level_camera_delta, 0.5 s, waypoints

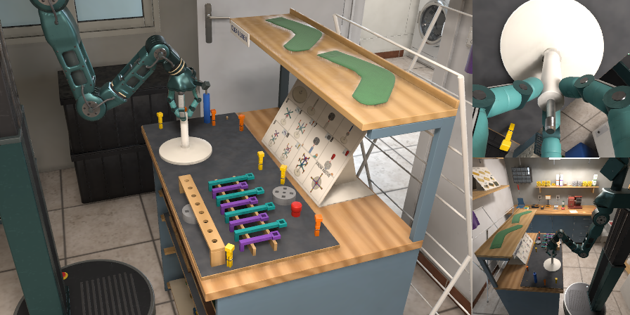R -166 681 1435, 1 100 1, -87 1 -49, 20, tips 0 -18 152, 15 9 152, -17 10 153. Base. Camera 834, 0 51 86, 100 -1 0

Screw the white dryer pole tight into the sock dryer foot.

R498499500500500501514t500492500i507504500m495504500 B500500500
